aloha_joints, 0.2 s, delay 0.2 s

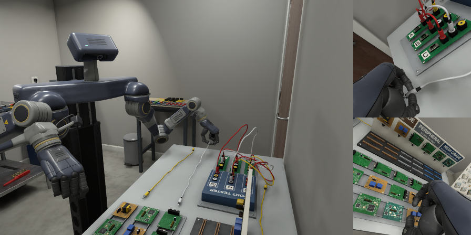R joints 83 86 -62 118 82 -83 28, 417 -305 160, 0 0 -100, 100 9 0, 10, tips 17 29 107, 18 64 108, 7 43 74, -10 41 66, -21 39 60. L joints 99 47 -54 113 51 -99 3, 342 475 45, -7 -4 -100, -94 -33 8, 0, tips 18 -37 105, 19 -56 107, 6 -45 63, -10 -43 56, -22 -42 51. Torso joints 497. Base. Camera 952 -534 508, -62 74 -26, 77 64 0
[1.729, 0.815, -0.940, 1.969, 0.882, -1.728, 0.060, 0.00, 0.018, -0.037, 0.105, 0.019, -0.056, 0.107, 0.006, -0.045, 0.063, -0.010, -0.043, 0.056, -0.022, -0.042, 0.051, 1.454, 1.508, -1.089, 2.063, 1.438, -1.455, 0.491, 0.10, 0.017, 0.029, 0.107, 0.018, 0.064, 0.108, 0.007, 0.043, 0.074, -0.010, 0.041, 0.066, -0.021, 0.039, 0.060, 0.497, 0.000, 0.000, 0.000]

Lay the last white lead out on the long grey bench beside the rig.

[1.779, 0.561, -0.935, 2.022, 0.657, -1.654, -0.064, 0.00, 0.022, -0.060, 0.090, 0.025, -0.031, 0.085, 0.006, -0.045, 0.063, -0.010, -0.042, 0.056, -0.022, -0.042, 0.051, 1.454, 1.508, -1.088, 2.063, 1.438, -1.455, 0.492, 0.10, 0.018, 0.029, 0.107, 0.018, 0.065, 0.108, 0.007, 0.043, 0.074, -0.010, 0.041, 0.066, -0.022, 0.039, 0.059, 0.497, 0.000, 0.000, 0.000]
